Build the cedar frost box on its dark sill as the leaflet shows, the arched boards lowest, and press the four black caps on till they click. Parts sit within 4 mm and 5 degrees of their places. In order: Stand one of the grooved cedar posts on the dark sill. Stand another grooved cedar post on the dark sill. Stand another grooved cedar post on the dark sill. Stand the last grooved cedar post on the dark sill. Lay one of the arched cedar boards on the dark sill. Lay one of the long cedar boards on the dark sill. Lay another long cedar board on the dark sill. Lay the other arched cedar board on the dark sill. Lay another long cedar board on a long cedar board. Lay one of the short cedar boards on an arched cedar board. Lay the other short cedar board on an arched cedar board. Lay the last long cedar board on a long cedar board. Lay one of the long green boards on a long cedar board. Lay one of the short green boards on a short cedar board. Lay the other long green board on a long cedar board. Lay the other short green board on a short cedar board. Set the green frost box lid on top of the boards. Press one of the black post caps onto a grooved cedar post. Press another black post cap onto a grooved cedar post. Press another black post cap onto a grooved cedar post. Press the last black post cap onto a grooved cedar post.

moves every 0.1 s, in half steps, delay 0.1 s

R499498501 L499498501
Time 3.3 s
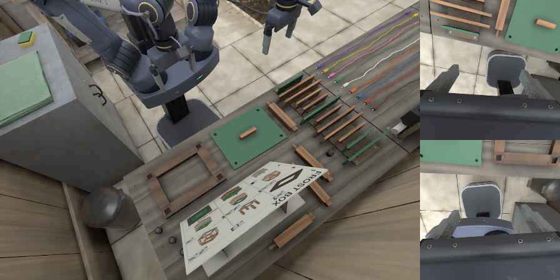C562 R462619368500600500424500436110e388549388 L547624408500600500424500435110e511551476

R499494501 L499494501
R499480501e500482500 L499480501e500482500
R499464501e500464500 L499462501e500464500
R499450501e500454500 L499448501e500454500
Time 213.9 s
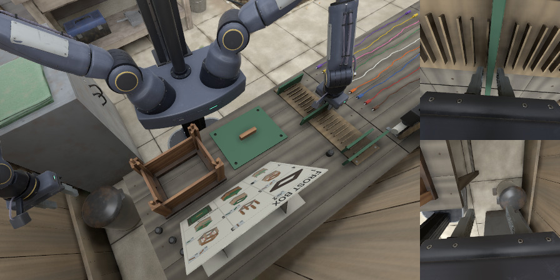C562 R375647281500600500416500446056e367548347 L611688385528594518446500584023e580567415

L500498503500500500477
hold
hold
hold
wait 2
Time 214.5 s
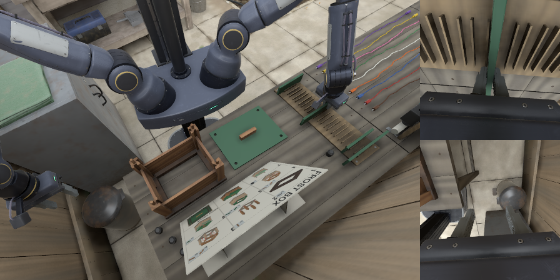C562 R375647281500600500416500446056e367548347 L611688385528594518446500584009e580567415

hold
hold
L499484501
L499464501
L496436496
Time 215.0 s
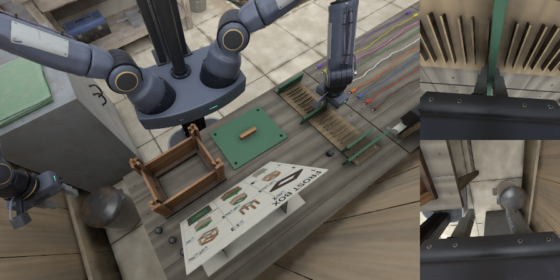C562 R375647281500600500416500446056e367548347 L611686385529594518446500584008e580567416

L489414491e459446518
L476404479
L461408468
L443422455
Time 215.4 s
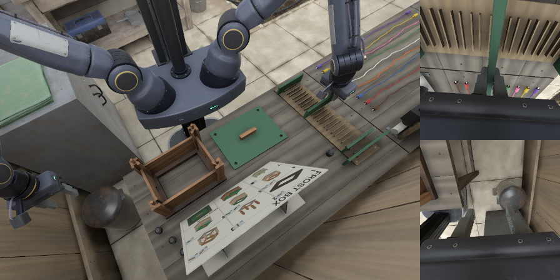C562 R375647281500600500416500446056e367548347 L608669382529594518446501584008e572556419

L431430447
L422442444
L415448442
L415456445
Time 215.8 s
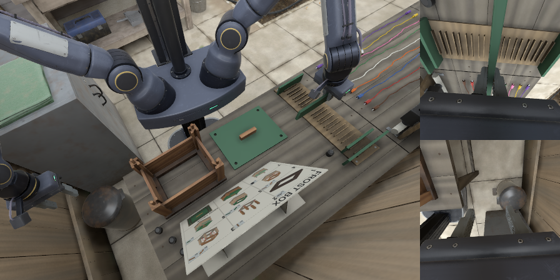C562 R375647281500600500416500446056e367548347 L593655371529594518446500584008e563547416

L412458442e491494478
L411462440
L410466441501500501500
L407466441
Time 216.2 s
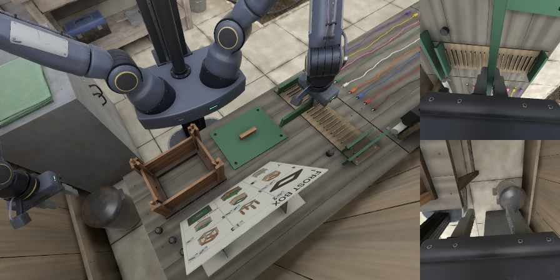C562 R375647281500600500416500446056e367548347 L574647359529594518446500584008e560545412

L407468441
L407470441
L410472441e506516435
L407476441
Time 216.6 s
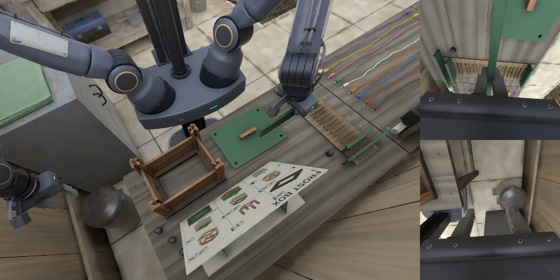C562 R374647281500600500416500446056e367548347 L555640346529594519446500584008e560546401

L407478441
L405478440
L407478441
L407480441e472522418
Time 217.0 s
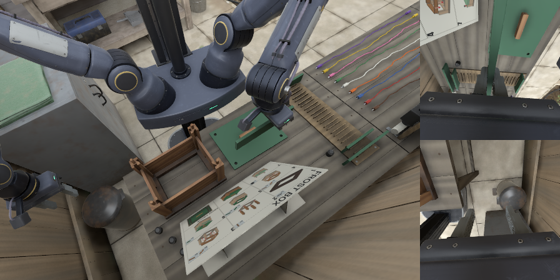C562 R374647281500600500416500446056e367548347 L535635333529594519446500584008e558549385

L408482443e465526416
L404484441e455526417
L404486441e445524421
L405488443e439526423
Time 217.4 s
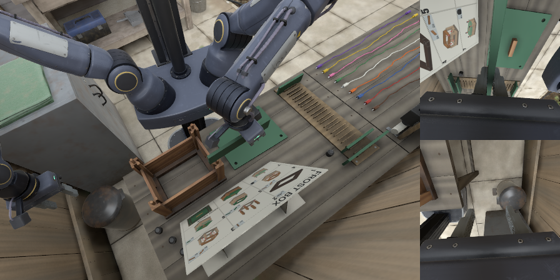C562 R374648281500600500416500446056e367548347 L515632321528594519446500584008e550554368

L407490444e433526429
L402492442e424530431
L404496444e418534436
L406506447
